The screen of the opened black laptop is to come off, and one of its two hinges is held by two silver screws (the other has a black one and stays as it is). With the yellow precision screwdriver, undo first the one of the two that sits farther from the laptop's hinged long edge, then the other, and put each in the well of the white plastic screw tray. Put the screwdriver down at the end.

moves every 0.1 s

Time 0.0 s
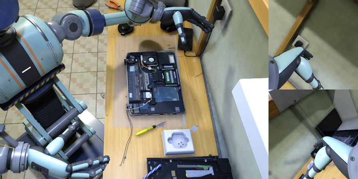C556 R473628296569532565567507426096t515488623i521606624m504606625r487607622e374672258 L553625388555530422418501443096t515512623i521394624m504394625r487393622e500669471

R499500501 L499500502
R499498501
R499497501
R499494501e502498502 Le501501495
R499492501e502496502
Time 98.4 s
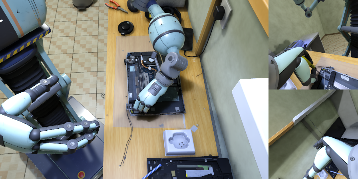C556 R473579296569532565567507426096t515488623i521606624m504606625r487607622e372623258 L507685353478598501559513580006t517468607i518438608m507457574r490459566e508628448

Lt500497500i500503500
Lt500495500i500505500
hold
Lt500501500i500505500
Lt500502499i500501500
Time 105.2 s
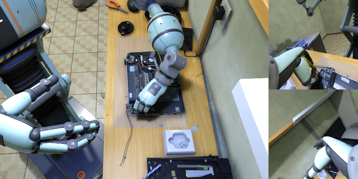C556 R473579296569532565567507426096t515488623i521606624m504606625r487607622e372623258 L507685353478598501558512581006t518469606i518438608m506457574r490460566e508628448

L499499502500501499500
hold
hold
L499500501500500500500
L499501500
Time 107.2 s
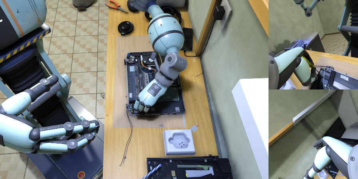C556 R473579296569532565567507426096t515488623i521606624m504606625r487607622e372623258 L507686353479598501559512580001t517466606i519444608m506457569r490459561e508628448

L492501501499500490500i501505498m500500497
L490500502499500487500t501494497m500500497r500499497
L489501502499500486500m500500497r500499498
L492502501500489489500i501505497r500499498
L497502501501473495500m500499498r500499499
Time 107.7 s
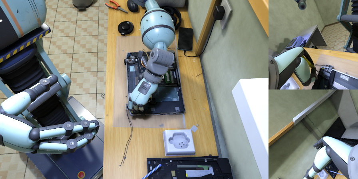C556 R473579296569532565567507426096t515488623i521606624m504606625r487607622e372623258 L504686353500600500555500584001t518466606i519444608m506457564r490458557e507625453

L499501501500463499500
L500501501500460500500
L501502502500460500500
L501502502499460500500
L501501502499459500500
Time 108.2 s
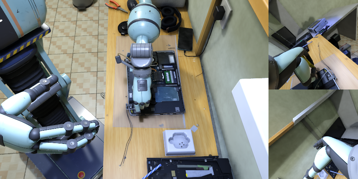C556 R473579296569532565567507426096t515488623i521606624m504606625r487607622e372623258 L505685353501600501486500599001t518466606i519444607m506456563r490457556e504625460

L501501502500459500500
L501502502500459499500
L501502503500459499500
L500501503500460499500
L500501503500460499500
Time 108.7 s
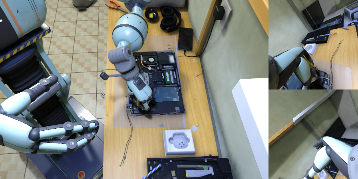C556 R473579296569532565567507426096t515488623i521606624m504606625r487607622e372623258 L505685354500600500422500562001t518466606i519444607m506456563r490457556e501638453

L500501503500459499500
L500501503500460499500
L499501505496473498500
L497502508491489495500
L495502510489498493500
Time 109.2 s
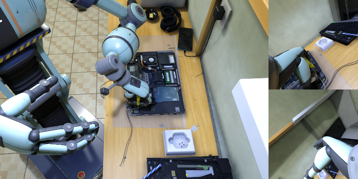C556 R473579295569531565567507426096t515488623i521606624m504606625r487607622e372623258 L505685355503600493401504512001t518466606i519444607m506456563r490457556e496650444

L495502510489500493500t500495498
L497502507492500495500t500498499i500502499
Lt500501500i500499500
hold
Lt500501500i500499500
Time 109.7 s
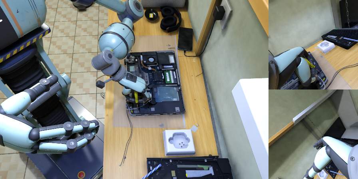C556 R473579296569532565567507426096t515488623i521606624m504606625r487607622e372623258 L504686357510598482401512511002t518467606i519443607m506456563r490457556e494649451

Lt500501500i500499500
Lt500503500i500497500
Lt500503500
Lt500503500
Lt499500500
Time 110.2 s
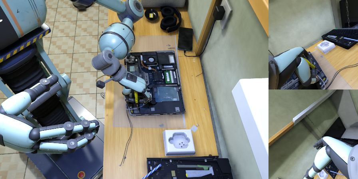C556 R473579296569532565567507426096t515488623i521606624m504606625r487607622e372623258 L504686357510598482401512511007t518470606i519440607m506456563r490457556e494649451

Lt500498500
L499500501
hold
L499499501
L500498501
L501496500499500500500
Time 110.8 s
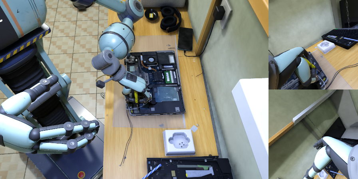C556 R473579296569532565567507426096t515488623i521606624m504606625r487607622e372623258 L504686357510598482401512511005t518468606i519440607m506456563r490457556e494649451

L502497500499514500500
L503499501500532500500
L504500502500541500500i499498500m500501504r500501503e508461536
L504499501500544501500t499500500m500500506r500502506e507461529
L504499500499541501500m500500506r500502506e509465516
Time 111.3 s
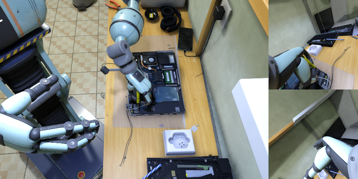C556 R473579296569532565567507426096t515488623i521606624m504606625r487607622e372623258 L506685357500598480418511556005t518468606i518439607m506456565r490458558e497632466

L504498498499534500500m500500506r500501505
L503499498499531500500m500500502r500501504
L502498499499529500500m500500502
L501498500499525500500m500500502
L500499499500523501500
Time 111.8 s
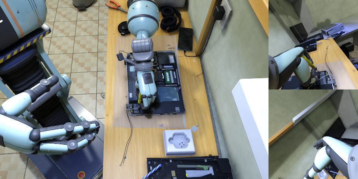C556 R473579296569532565567507426096t515488623i521606624m504606625r487607622e372623258 L507685356487598484469512594006t517468606i518438608m506456572r490460565e501620469

L500499498500524500500m500500502r500500501
L500499497499525500500
L499499497500526500500m500500501
L498498498500527500500m500500501
L498498497499530500500e507525466
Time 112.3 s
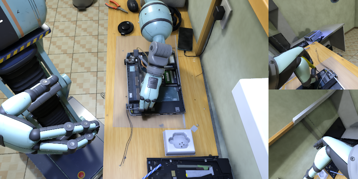C556 R473579296569532565567507426096t515488623i521606624m504606625r487607622e372623258 L508685354481598492516511598006t517468606i518438608m506457574r490460566e505621461

L498498496499537500500
L497499497500538500500
L498498498500523500500
hold
hold
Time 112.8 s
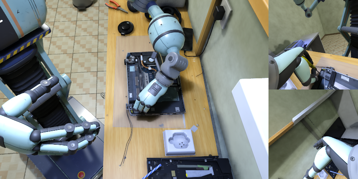C556 R473579295569532565567507426096t515488623i521606624m504606625r487607622e372623258 L507685353478598501559512580006t517468606i518438608m506457574r490460566e507629448

hold
hold
hold
hold
L499501500
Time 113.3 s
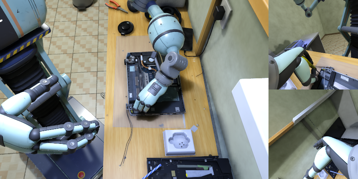C556 R473579296569532565567507426096t515488623i521606624m504606625r487607622e372623258 L507685353479598501559512580006t517468606i518438608m506457574r490460566e507629448

L499501501
L499501502
L499501502t500498500i500502500
Lt500495500i500505500
hold
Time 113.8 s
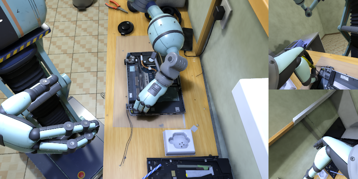C556 R473579296569532565567507426096t515488623i521606624m504606625r487607622e372623258 L507686353479598501559512580004t517467606i518439608m506457574r490460566e507629448

Lt500501500i501505500
Li500505500
Li500501500
L498500500t500498499i500501499
L499501500t501495498i501501498m500500497r500500497
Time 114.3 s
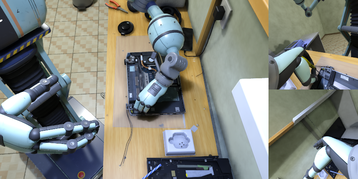C556 R473579296569532565567507426096t515488623i521606624m504606625r487607622e372623258 L507686353479598501559512580002t517468606i519444608m506457574r490460566e507629448

L499501501t500497499i500501499
L499501501t500497499i500502499m500500497r500500497
L498501501t500497499i500503499m500500497r500500497
L498501501t500496499m500500497
L497501501500500498500i501504498m500500497r500500497
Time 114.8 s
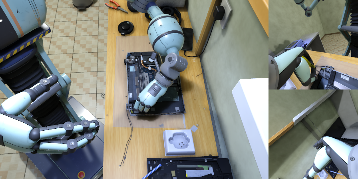C556 R473579296569532565567507426096t515488623i521606624m504606625r487607622e372623258 L507686353479598501559512580001t517466606i519444607m506456569r490460561e507629448

L494501501500500493500t501495498m500500497r500499497
L491501502500500488500t501494498i501505498m500500497
L489501503499500486500t501494497m500500497r500499498
L490502502500494487500m500500497r500499498
L495502501501479493500m500499498
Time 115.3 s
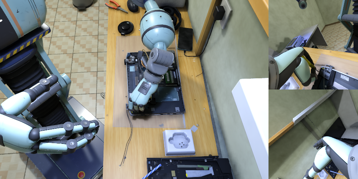C556 R473579296569532565567507426096t515488623i521606624m504606625r487607622e372623258 L504685353500600500554500584000t518466606i519444607m506456564r490458557e507626452

L499502502500466498500
L500502502500461500500m500499499r500499499
L500502502500460500500
L500502502500459500500
L501502502500459500500
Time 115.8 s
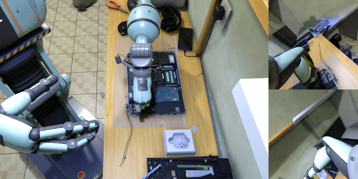C556 R473579296569532565567507426096t515488623i521606624m504606625r487607622e372623258 L505685353500600501484499599001t518465606i519444608m506455563r490457556e504625460

L501502502500460500500
L500502502500460499500
L500502503500459499500
L501502503500459499500
L500502503500459499500
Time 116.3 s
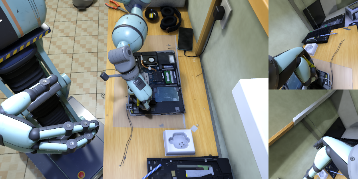C556 R473579296569532565567507426096t515488623i521606624m504606625r487607622e372623258 L506685354500600500420500560001t518465606i519444608m506455563r490457556e500638454

L500501503500460499500
L500501503500460500500
L499501504498467499500
L497502507493483496500
L496502508490495493500
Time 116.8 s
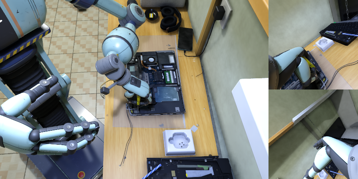C556 R473579295569531565567507426096t515488623i521606624m504606625r487607622e372623258 L505685355503600493401504512001t518465606i519444608m506455563r490457556e495651443

L495502510488499493500
L496502508490499494500t500497499i500503498
Lt500499500i500501500
L499501502499500499500t500501500i500499500
L500501501
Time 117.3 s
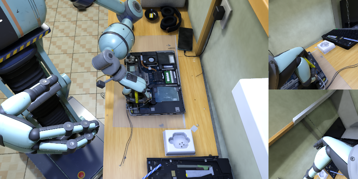C556 R473579296569532565567507426096t515488623i521606624m504606625r487607622e372623258 L504685357509598482401512511001t518466606i519444608m506455563r490457556e493650451

Lt500502500i500498500
hold
Lt500504500i500497500
hold
L499499501t500502500m500500501
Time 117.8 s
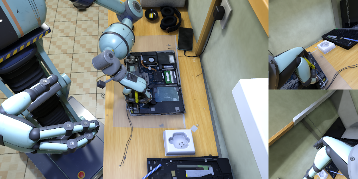C556 R473579296569532565567507426096t515488623i521606624m504606625r487607622e372623258 L504686357510598482401512511008t518470606i519440608m506455563r490457556e493650451

L499497501t500499500i500498500m500501505r500502505
Lt499498500i499498500m500500506r500503506
Lm500500506r500502508
Lm500500506
Lm500500502r500500504
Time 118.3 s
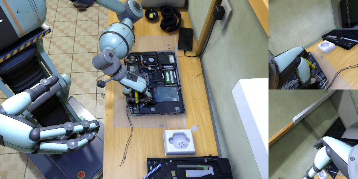C556 R473579296569532565567507426096t515488623i521606624m504606625r487607622e372623258 L504685357510598482401512511007t517469606i518438608m507456571r490460564e493650451

Lm500500502
L499499501m500500502
L499498501500499500500
L500498501499507499500
L502499500499525499500
L503500501500539500500
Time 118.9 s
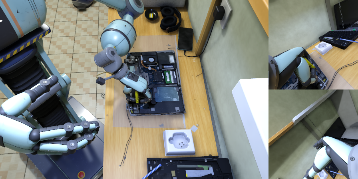C556 R473579295569531565567507426096t515488623i521606624m504606625r487607622e372623258 L505685357507598480405513527007t517469606i518438608m507456574r490460566e494645456

L504499501500543501500e509460532
L504499500500542501500
L503499499500538500500
L503498498499533500500
L502498498499530501500m500500501
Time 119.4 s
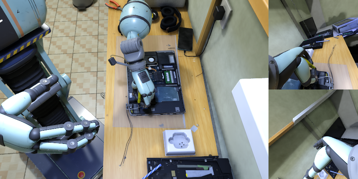C556 R473579296569532565567507426096t515488623i521606624m504606625r487607622e372623258 L506685356492598482448511585007t517469606i518438608m507456574r490460566e499625469

L501499499499527501500
L501499499499525500500
L501499499499524500500
L500498498500525500500
L498498497500527500500
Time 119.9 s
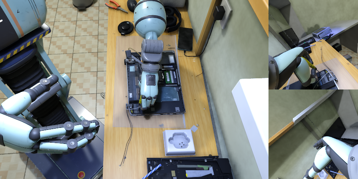C556 R473579296569532565567507426096t515488623i521606624m504606625r487607622e372623258 L508685355484598487494512599006t517469606i518438608m507456574r490460566e503620466

L498499497500527500500
L498499497500529500500
L498498497499536500500
L498498496499539500500
L498498497500526500500
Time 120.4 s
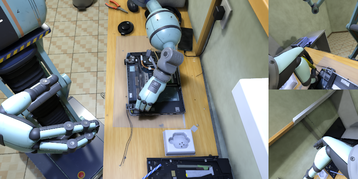C556 R473579296569532565567507426096t515488623i521606624m504606625r487607622e372623258 L507685353479598499552513584006t517469606i518438608m507456574r490460566e507627451

L498499499500509500500
L498499502
hold
hold
hold
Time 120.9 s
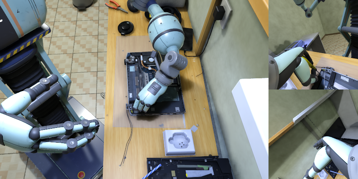C556 R473579296569532565567507426096t515488623i521606624m504606625r487607622e372623258 L507684353479598500559513580006t517469606i518438608m507456574r490460566e508628448

hold
L499501501
L499501502
L499501502
L499501501t500498501i500502500
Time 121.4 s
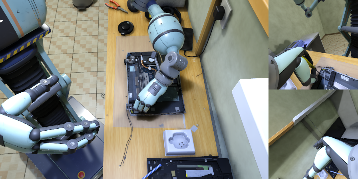C556 R473579296569532565567507426096t515488623i521606624m504606625r487607622e372623258 L507685353479598500559513580006t517469606i518438608m507456574r490460566e508628448

Lt501495500i501505500
hold
Lt500498500i500505500
Lt500502500i500505500
Li500501500
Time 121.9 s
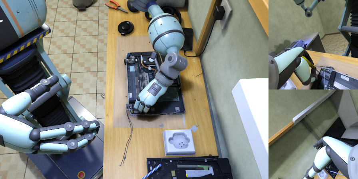C556 R473579296569532565567507426096t515488623i521606624m504606625r487607622e372623258 L507685353479598500559512580001t517466607i518443608m507456574r490460566e508628448

L498500501t500498498i500502498m500500499r500500499
L499501501t501494497i501503497m500500497r500500497
L499501501t501493497i501504497
L499501501m500500497r500500497
Li501506498m500500497r500500497
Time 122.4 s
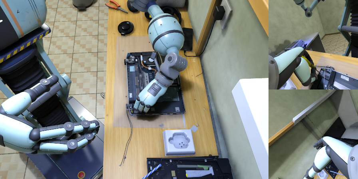C556 R473579296569532565567507426096t515488623i521606624m504606625r487607622e372623258 L507686353479598500559513580001t518466606i519444607m507456571r490460563e507629448

L499501501m500500497
L497501501500500498500t500494498m500500497r500500497
L494501501501500493500m500500497r500499497
L491501501501500488500
L489501502500500486500m500500497r500499498
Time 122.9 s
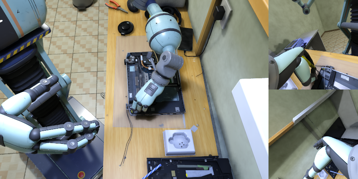C556 R473579296569532565567507426096t515488623i521606624m504606625r487607622e372623258 L506685353488599501560506580000t518466606i519444608m507456567r490459558e508627449

L490502502500495487500
L495502501501480493500m500500497r500499498
L500502501501466498500
L501502502500461499500
L501502502500460500500m500499499r500499499
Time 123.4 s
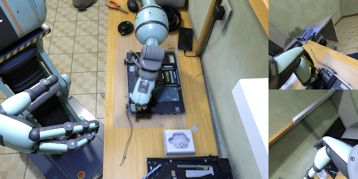C556 R473579296569532565567507426096t515488623i521606624m504606625r487607622e372623258 L505685353500600501522499598000t517465606i519444608m507456564r490458556e506624458

L500502502500459500500
L500502503500459499500
L501502503499460499500
L501502503499460500500
L501501503500459500500
